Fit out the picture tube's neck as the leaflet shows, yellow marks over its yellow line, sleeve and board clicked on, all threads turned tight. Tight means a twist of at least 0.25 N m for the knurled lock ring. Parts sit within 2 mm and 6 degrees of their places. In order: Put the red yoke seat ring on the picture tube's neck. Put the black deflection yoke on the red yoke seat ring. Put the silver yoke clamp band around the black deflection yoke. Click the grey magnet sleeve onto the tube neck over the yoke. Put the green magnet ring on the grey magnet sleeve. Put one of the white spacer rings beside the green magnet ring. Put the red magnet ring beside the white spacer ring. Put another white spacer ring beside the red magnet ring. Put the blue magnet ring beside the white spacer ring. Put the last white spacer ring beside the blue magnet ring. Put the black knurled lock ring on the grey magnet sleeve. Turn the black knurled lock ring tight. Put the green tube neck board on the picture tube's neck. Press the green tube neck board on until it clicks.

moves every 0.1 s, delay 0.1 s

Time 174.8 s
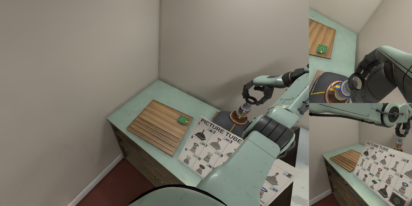C546 R625625379500600500450500587044t520522648i531586650m508586649r487552567e579589304

hold
hold
hold
R499500500
hold
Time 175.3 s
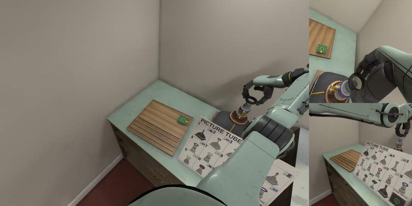C546 R625625379501600500451500587044t520522648i531586650m508586649r487552567e579589304

hold
R500508500500500501500
R501516500
R501520500
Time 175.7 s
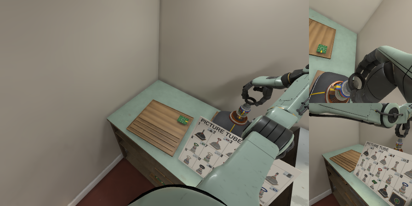C546 R625628379500600500451500587044t520522648i531586650m508586649r487552567e579590304

R501518500500502500500
R500511500500504500500
R500504500500506499500
R499502500500507499500
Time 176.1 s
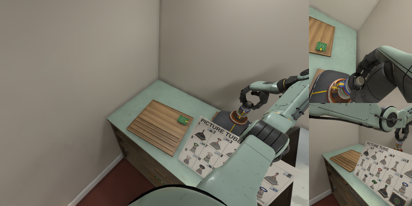C546 R625633379500600500455500590044t520522648i531586650m508586649r487552567e578595303

R499502500500506500500
R500502500500506500500
R500502500500506500500
R500502500500506500500
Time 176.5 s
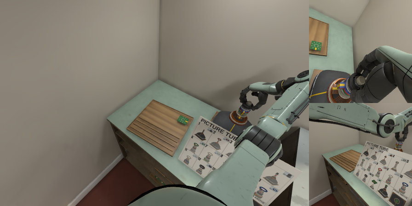C546 R625634379500600500464500593044t520522648i531586650m508586649r487552567e576601302

R500500500500505500500
R500501500500503500500
hold
R500500500
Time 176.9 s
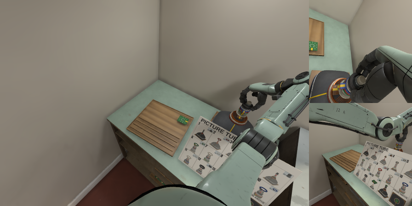C546 R625635379500600500469500595044t520522648i531586650m508586649r487552567e575603301

hold
hold
R500503500
R500506500
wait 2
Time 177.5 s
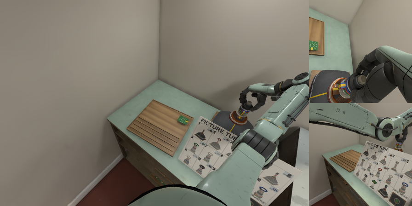C546 R625636379500600500469500595044t520522648i531586650m508586649r487552567e575604301

hold
hold
R499501499500504500500t501518497i498490499m499492498
R499501499500510500500t501519497
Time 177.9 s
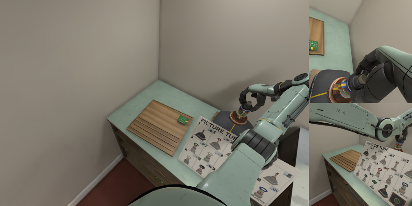C546 R625637379500600500471500596044t520522648i531586650m508586649r487552567e575605301

R499501499500519500500t502519497
R500502499500527501500i499490498
R500502499500531501500
R499502499500534500500
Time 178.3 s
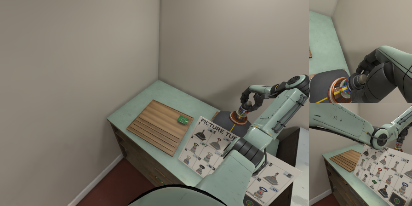C546 R625637379499600501508499600044t519523649i530587650m508586650r487552567e569616299

R499502500499537500500
R499502500499540500500
R499502500499541500500
R499502500499541500500
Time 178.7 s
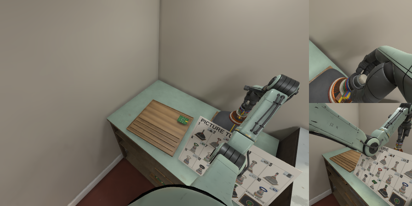C546 R625637379499600501562500579044t519523649i531587650m508586650r487552567e559625301

R499502500499542500500
R499502500499543500500
R499502500498543500500
R499501500498543500500
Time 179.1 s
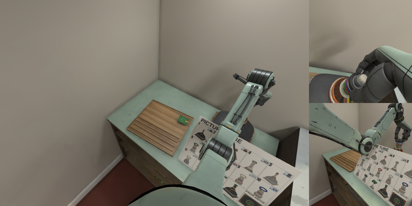C546 R626637379499600502597501526044t519523649i531587650m508586650r487552567e553624308

R499501501498542500500
R499501501498538500500
R499501500499533500500
R499501500499530500500
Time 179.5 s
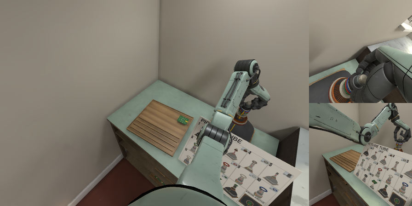C546 R626637379500600501595501469044t519523649i531586650m508586650r487552567e551612318

R499501500499526500500
R499501500499515500500
hold
hold
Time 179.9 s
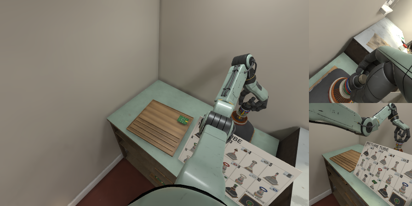C546 R625637379500600500585500447044t519523649i531586650m508586650r487552567e552604322

R499501500500499501500t501513498i499492499m500494499
R499500501500498501500t500504500i500498500m500498500
R500500501500496500500t500499500i500501500m500501500
R500501500500492500500
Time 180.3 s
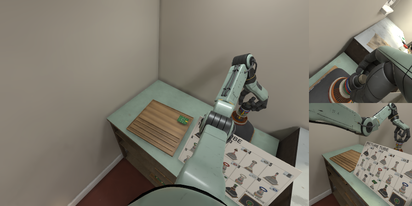C546 R625637379500600500586500450046t520522649i531588651m508587650r487552567e552605322

R499501500500483500500t500499500m500501500
R500500501500473500500i500501500m500501500
R500500500500469500500t500497500i500502500m500503500
R500500500501465500500t500498500i500503500
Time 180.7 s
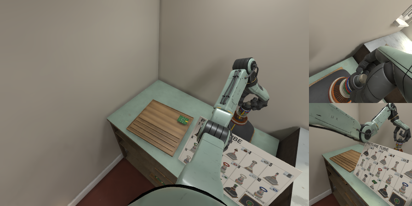C546 R625637379500600500599500483049t520521649i531590651m508589650r487552567e551616316

R500500500501462500500t500499500i500501500
R500500499501460500500i500502500r500499503
R501500499501459500500t500501500i500501500r500498506
R501500500500458500500r500497507
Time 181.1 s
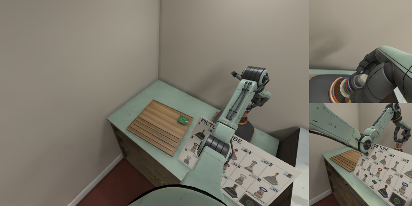C546 R625637379500600500591500542052t520520649i531592651m508591650r487551570e553625306

R500500500500458501500t500501500i500499500r500498507
R500499500501458501500t500501500r500499506
R501499499501459501500
R501499499501459501500r500500503
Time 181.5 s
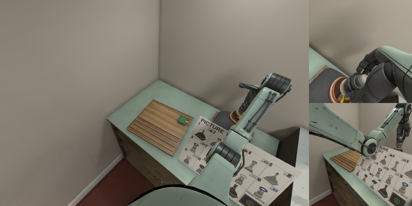C546 R625637379501600499547500588051t520521649i531591651m508591650r487549578e561624300

R501500500501460501500
R501500500501463501500
R501500499501466501500
R500499499500468501500
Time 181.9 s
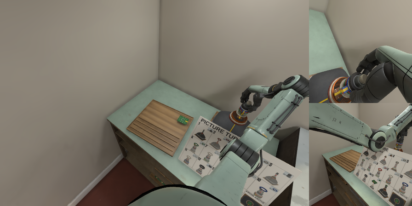C546 R625637379501600500492500600051t520521649i531591651m508591650r487549579e571613299

R500499499500476501500
R500499500500484501500
R500500500500487501500
R500499500500488501500
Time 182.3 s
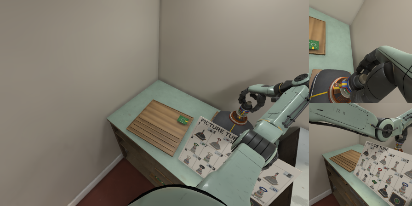C546 R625637379500600500463500593051t520521649i531591651m508591650r487549580e576601301

R500499500500488500500
R500499500500488500500
R500500500500488500500
R500500500500488500500
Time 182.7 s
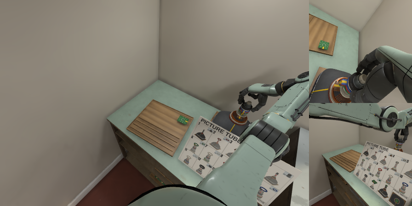C546 R625637379499600500446500584051t520521649i531591651m508591650r487549580e579590303

R500499500500492500500
hold
hold
R500500500500501500500t500501500i500497500m501499500
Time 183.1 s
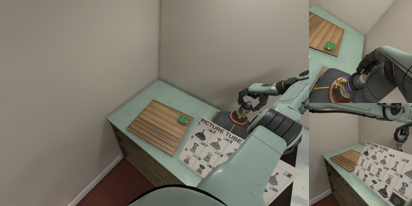C546 R625637379499600500440500580051t520521649i531591651m508591650r487549580e580582305

R500500500500503500500t500505500i500494500m501496500
R500500500500505500500i500493500m500495500
R500500500500506500500t500501500i500498499m500495500
R500501500500510500500t500504499i499496499m500498499
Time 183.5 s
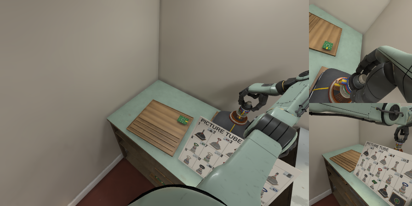C546 R625637379499600500445500584047t519522649i531587651m508588650r487549580e579589304

R500501500500515500500t501512498i499493498m500496498r500500497
R500500499500518500500t502519496i499490498m499493497
R500500499500518500500t502520496i499489498m499492498r500500496
R500500500500517500500r500500497
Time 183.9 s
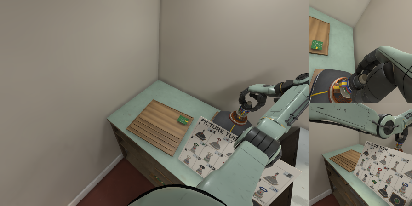C546 R625637379500600500468500595044t519523648i531587650m508588650r487549576e575604301

R500500500500519500500r500500497
R500500500500526500500r500500497
R500500500500532500500r500500497
R500500500500535500500r500501497
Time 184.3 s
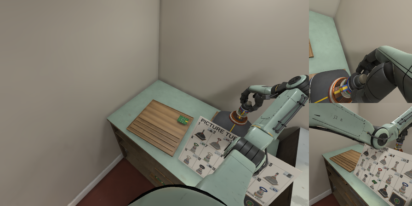C546 R625637379499600501506499600044t519524648i531587650m508588650r487549572e569616298

R500500500499538500500
R500500500499540500500t503518497r500501497
R500500500499541500500
R500500500499542500500
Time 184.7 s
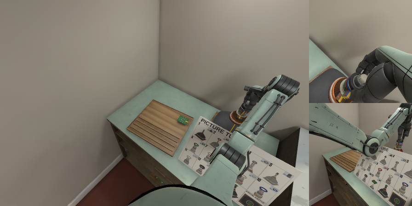C546 R625637379499600501561500579044t520524649i531587650m508587650r487550569e560625300

R499500500499542500500r500501498
R499500500499542500500
R499500500499542500500
R499500500498541500500
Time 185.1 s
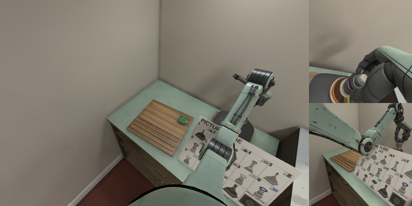C546 R625637379499600502596500526044t520523649i531587650m508587650r487551567e552624308

R500500501498540500500
R500500501498538500500
R499499500499533500500
R499499500499530500500
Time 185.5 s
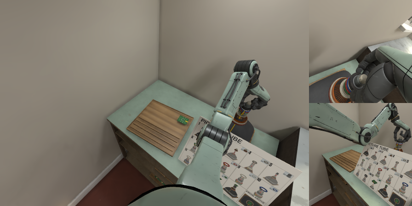C546 R625637379500600501595500470044t520523649i531586650m508587650r487551567e551613317

R499499500499527501500
R499499500499516501500
hold
hold
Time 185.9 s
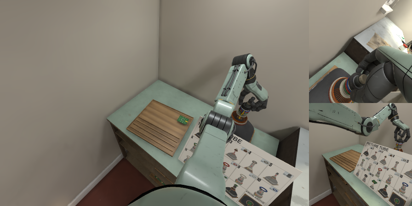C546 R625637379500600500585500447044t520523649i531587650m508587650r487551567e552603322

R500500500500499500500t501514497i499492498m500494498
R500500500500498500500t500505500i500497500m500498500
R499500500500496500500t500499500i500501500m500501500
R500500500500492500500
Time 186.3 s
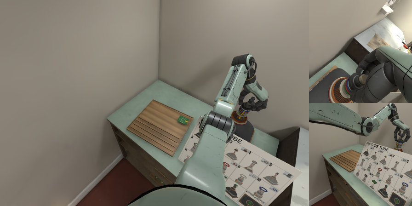C546 R625637379500600500586500450046t520522649i531588650m508588650r487551567e552605322

R500500500500483500500t500499500i500501500m500501500
R500500500500473500500m500501500
R499501500500469500500t500498500i500502500m500503500
R500500500501466500500
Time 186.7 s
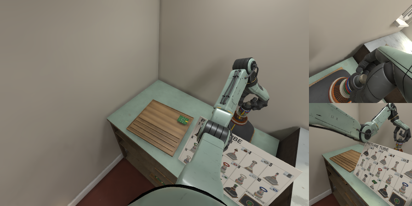C546 R625637379500600500599500483049t520521649i531589650m508590650r487551567e551616316

R500500500501462500500t500499500
R500500499500460500500i500502500r500499502
R500500499500459501500t500501500r500499506
R501500500501458501500i500501500r500498509
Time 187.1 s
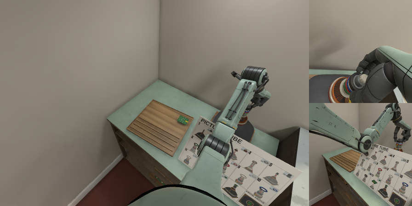C546 R625637379500600499591500542052t520520649i531591650m508591650r487550569e553625306

R501501500501458501500r500498508
R500500499501458501500r500499506
R500500499501458501500
R501499500501459501500r500500502
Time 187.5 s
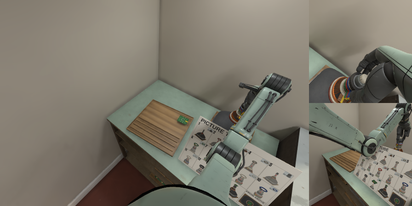C546 R625637379500600499547500588052t520521649i531592650m508591650r487549578e562624300

R501500500501460501500
R500500500501463501500r500500501
R500500499501466501500
R500499500501469501500
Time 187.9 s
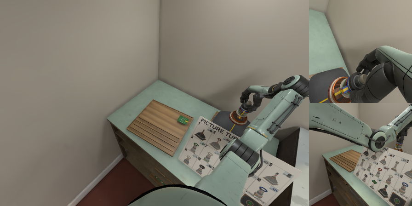C546 R625637379501600500492500600052t520521649i531592650m508591650r487549579e571613299

R500499500500476501500
R500499500500484501500
R500500499500487501500
R500500499500488500500
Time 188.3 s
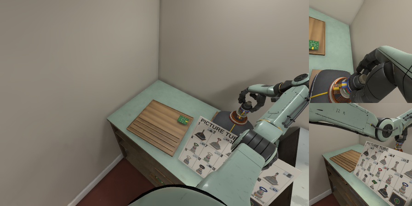C546 R625637379500600500465500594052t520520649i531592650m508591650r487549580e575604301

R500499500500489500500
R500499500500489500500
R500500500500488500500
R500500500500488500500
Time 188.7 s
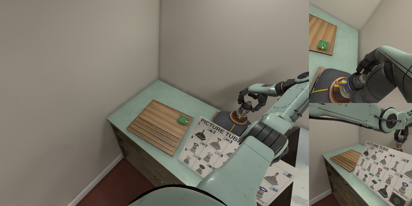C546 R625637379500600500447500585052t520520649i531592650m508591650r487549580e579591303

R500499500500491500500
hold
hold
R500500500500500500500
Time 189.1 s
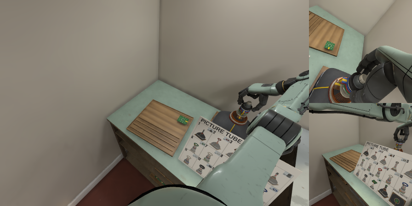C546 R625637379500600500440500580052t520520649i531592650m508591650r487549580e580583305

hold
hold
R500500500500502500500t499504500i500495500m500496500
R500500500500503500500t499505500i500494500m500495500
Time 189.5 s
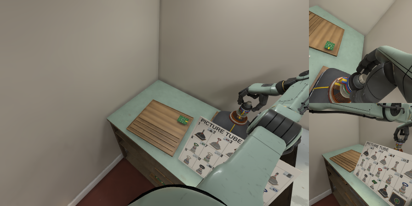C546 R625637379500600500441499581050t520521649i531591650m508591650r487549580e580584304

R500500500500504500500t500505500i500493500m500495500
R500500500500506500500t500501500i499498500m500499500
R500500500500511500500t501508499i499495499m500497499r500500499
R500500500500515500500t502515497i499493498m500494498r500500496
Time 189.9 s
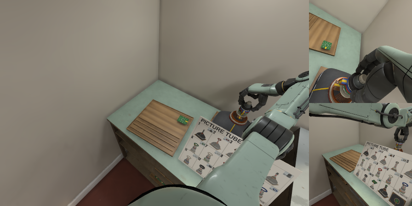C546 R625637379500600500450500587046t519522649i531587651m508588650r487549579e579593303

R500500500500517500500t502520496i499491498m500492497
R500500500500517500500i499491498r500500496
R499500500500517500500i498489498m500491498r500500497
R500500500500519500500r500500497
